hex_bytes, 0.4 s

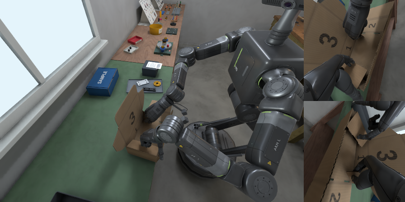R -15 654 446, -38 88 30, -63 -1 -78, 0, tips 12 42 121, 17 54 124, 5 53 123, -10 43 56, -22 41 51. L 4 611 261, 0 95 -30, 65 -23 -73, 96, tips 7 16 121, 21 -99 125, 0 -98 127, -10 -40 66, -21 -39 60. Base. Camera 1489, 0 74 67, 100 0 0

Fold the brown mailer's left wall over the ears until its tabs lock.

801807804800800800FFF80080080080080080080080080080080080080080080086B7EA8649E68955C50008008008008008008008947C47CD800800800800800800800800800
